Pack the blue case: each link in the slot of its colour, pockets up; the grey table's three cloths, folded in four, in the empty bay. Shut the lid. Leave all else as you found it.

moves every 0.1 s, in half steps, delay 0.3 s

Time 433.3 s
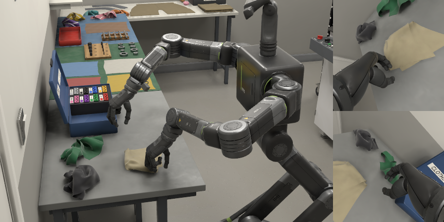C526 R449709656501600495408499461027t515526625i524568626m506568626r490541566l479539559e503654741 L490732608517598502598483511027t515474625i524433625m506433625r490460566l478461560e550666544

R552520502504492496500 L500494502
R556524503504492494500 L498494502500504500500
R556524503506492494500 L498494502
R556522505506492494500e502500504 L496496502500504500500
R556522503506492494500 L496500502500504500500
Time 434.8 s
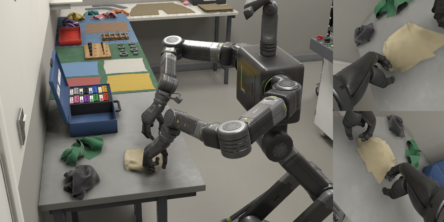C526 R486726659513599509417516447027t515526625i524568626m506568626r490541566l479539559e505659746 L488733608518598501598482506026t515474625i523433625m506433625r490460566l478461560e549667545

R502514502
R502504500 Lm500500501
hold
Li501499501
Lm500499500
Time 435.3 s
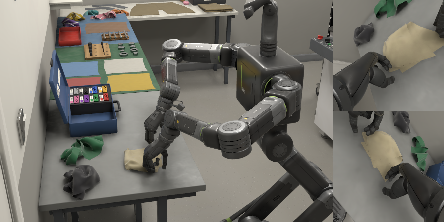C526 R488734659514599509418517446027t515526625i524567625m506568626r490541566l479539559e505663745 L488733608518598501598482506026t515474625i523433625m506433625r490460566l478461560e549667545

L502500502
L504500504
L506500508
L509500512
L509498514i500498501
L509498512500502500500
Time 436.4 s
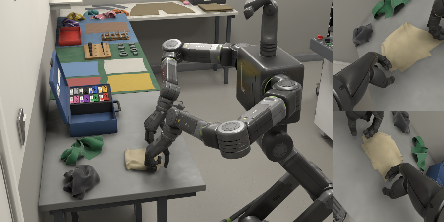C526 R488734659514599509418517446027t515526625i524567625m506568626r490541566l479539559e505663745 L490733611517598501598483505027t515474625i524433626m506432626r490460566l478461560e548667546

Ri500501500 L506498508500506500500i501500500
L506498508500506500500
L506498506500506500500e498494502
Ri501501501 L504498506500506500500e496492504
L504498506500506500500
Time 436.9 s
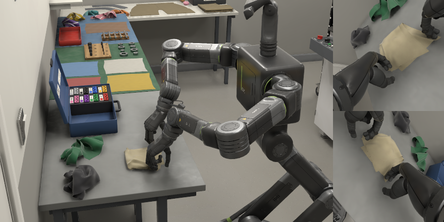C526 R488734659514599509418517446027t515526625i523567625m506568626r490541566l479539559e505663745 L491734613517598500598483501027t515474625i523432626m506432626r490460566l478461560e548668546

L504498506500506500500
L504498504500506500500
L504498504500506500500
Ri501502500 L504498504500506500500
L504498506500506500500
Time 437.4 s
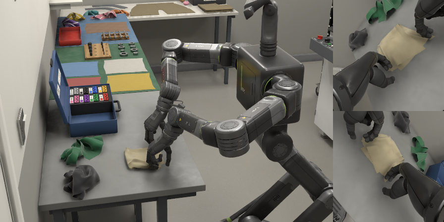C526 R488734659514599509418517446026t515526625i524567626m506568626r490541566l479539559e505663745 L492734614517598499598483496027t515474625i524432626m506432626r490460566l478461560e547666546

L504498506500506500500i500501500
Ri500502500 L504498506500506500500
L504498504500506500500
L504498504500506500500
L504498504500506500500
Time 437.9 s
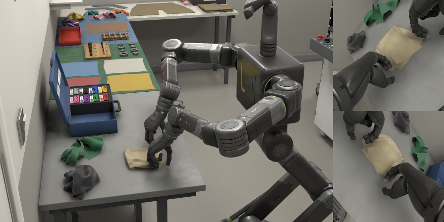C526 R488734659514599509418517446027t515526625i524567625m506568626r490541566l479539559e505663745 L492733616517598498598482491027t515474625i524432626m506432626r490460566l478461560e547666546

hold
Ri500502501 L502498502500502500500
hold
hold
R506500502 L508498502
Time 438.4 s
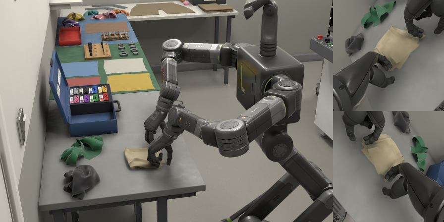C526 R488734659514599509418517446027t515526625i524567625m506568626r490541566l479539559e505663745 L493733617517598497597482486026t515474625i524433626m506432626r490460566l478461560e547666547

R514500505 L514498503
R526500509 L526498503
R533500514 L534498504
R539500516 L540500508
R539500516 L540500508
R539502516i501500500 L540498506
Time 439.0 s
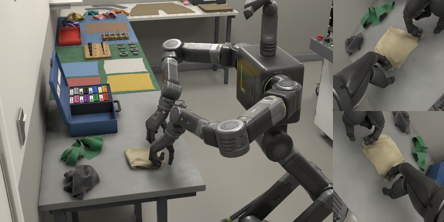C526 R490733660514599509418517446027t515526625i524568626m506568626r490541566l479539559e505663746 L495733617517598497597482486026t515474625i524433626m506432626r490460566l478461560e548667546

R537502516i500499500 L540498506
R537500516e506498510 L540498506e506498494
R537500516e504496508 L540500506e506498496
R533500514 L534498506e504498496
R530500511 L526498505
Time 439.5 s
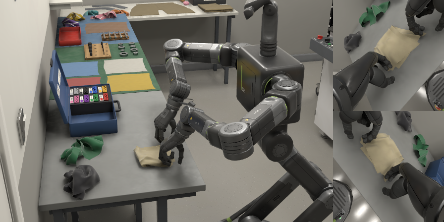C526 R499734663514599509418516446027t515526625i524568626m506568626r490541566l479539559e507664750 L505733619517598497597483486026t515474625i524433626m506432626r490460566l478461560e550668544

R518500507 L514498503
L506500500
hold
hold
Ri500501500
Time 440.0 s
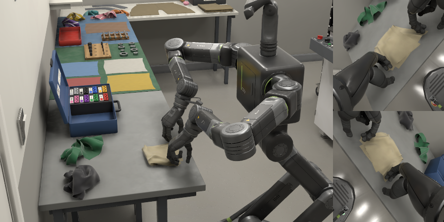C526 R506734666514599509418517446027t515526625i524567626m506568626r490541566l479539559e508664752 L512733620517598497597482486026t515474625i524433626m506432626r490460566l478461560e551668543

Li500499500
hold
L502500500
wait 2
L502492500
L502486500i499499500
L500482500500498502500i499500500
L500486502500496506500
L500490502500494508500i500501500
L498496502500494508500
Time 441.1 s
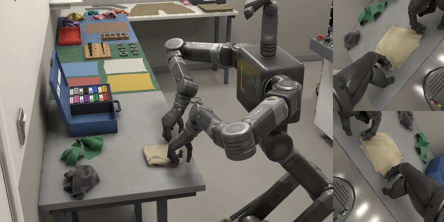C526 R506734666514599509418517446027t515526625i524567625m506568626r490541566l479539559e508664752 L512732620517598497597482486027t515474625i523432625m506432626r490460566l478461560e552667543

L498498502502494508500i501500500
L498500502502494508500
L500500500500494508500
L500500500500492508500
L498498502500492508500
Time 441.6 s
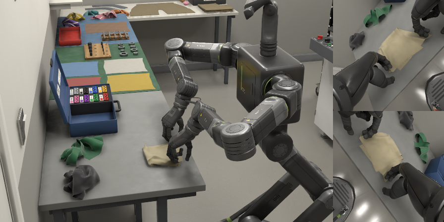C526 R506734666514599509418517446027t515526625i524567625m506568626r490541566l479539559e508664752 L511731620511599498599489491027t515474625i524433625m506432626r490460566l478461560e552668543

Ri501500500 L498498502502494508500
L498498502502494508500
L500500500500492508500
Ri500501500 L498500502500492508500
L498500502500494508500
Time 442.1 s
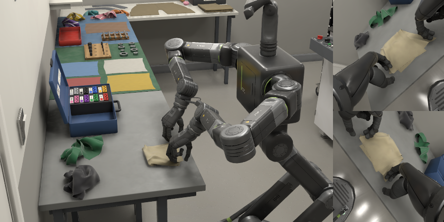C526 R506734666514599509418517446027t515526625i524567625m506568626r490541566l479539559e508664752 L510731620504600499600496496027t515474625i524433625m506432626r490460566l478461560e551670543

L498498502502494508500
L500500502502494508500
L500502500500494506500
L500506502500494506500
Ri499501501 L500514500
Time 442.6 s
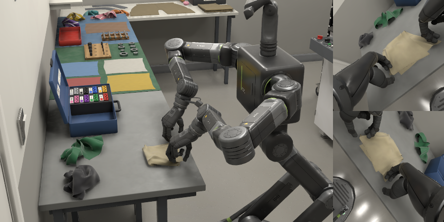C526 R506734666514599509418517446027t515526625i524567625m506568626r490541566l479539559e508664752 L509731621497600500600503503027t515474625i524433625m506432626r490460566l478461560e551672544

L502520500
L502514500
Le498498502
hold
hold
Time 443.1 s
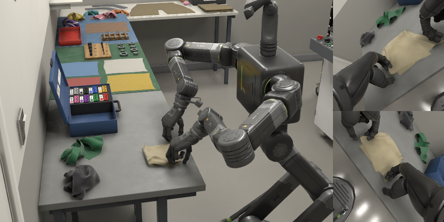C526 R506734666514599509418517446027t515526625i523567626m506568626r490541566l479539559e508664752 L508734621494600500600506506027t515474624i524433625m506432626r490460566l478461560e551675545

Ri501501500 L498502500t500497500i500503500m500503500
L496502500t500495500i500505500m500506500
L494502498i500505500
L494502498t500494500i500505500m500506500
L494502498t500495500i500505500m500506500
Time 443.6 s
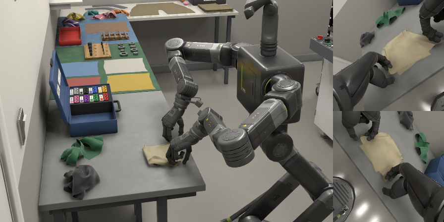C526 R506734666514599509418517446027t515526625i523567626m506568626r490541566l479539559e508664752 L508734621494600500600506506025t515474625i524434625m506434626r490460566l478461560e550675545

Lt500495500i500505500m500506500
L496502500t500494500i500506500m500506500
L494502500t500494500i500506500m500506500
L494502500t500493500i500506500m500506500
L494502498t500493499i499506499m500506499
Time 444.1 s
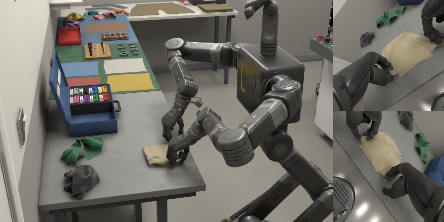C526 R506734666514599509418517446027t515526625i524567625m506568626r490541566l479539559e508664752 L507734621494600500600506506011t515468625i524442626m506443626r490460566l478461560e550674545

L494504498t500492499i499506499m500506499
Ri500502500 L494502498t500491499i500506499
L494502500
L494504500t502483494i498507497m499508495r500500499l501500499
Ri500501500 Lt503469487i495513495m498515492r500500497l501500497
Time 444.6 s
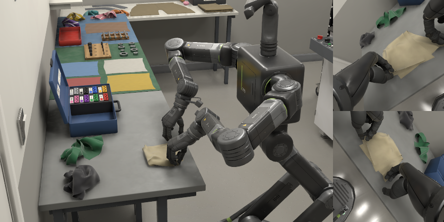C526 R506734666514599509418517446027t515526625i524567625m506568626r490541566l479539559e508664752 L506734621494600500600506506000t515463626i524449626m506450626r490460566l478461560e550674545

Lt505459479i493517492m497520488
L500504498r500500497
Lr500500497l501499497
hold
Lr500500497
Lr500499497l500500498
Ll500500498
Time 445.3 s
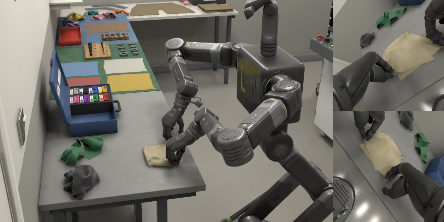C526 R506734666514599509418517446027t515526625i524568625m506568626r490541566l479539559e508664752 L505734621494600500600506506000t514461626i524453625m506451626r490460562l479461556e550674546

Ri500500501 Lr500499497l500500498
L500498498l500499498
L498492498500504500500r500499498
L494478498500508500500
L492462500500512500500r500499499l500499499
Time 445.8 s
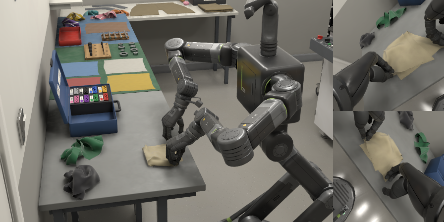C526 R506734666514599509418517446027t515526625i524567625m506568626r490541566l479539559e508664752 L505734621494600500600506506000t514461626i524453625m506451626r490459558l479460552e550674546

Ri500502500 L488454499500514500500r500498499e505462488
L484454497500512498500
L478456495500508500500
L476458495500506500500
Ri501502500 L472460495
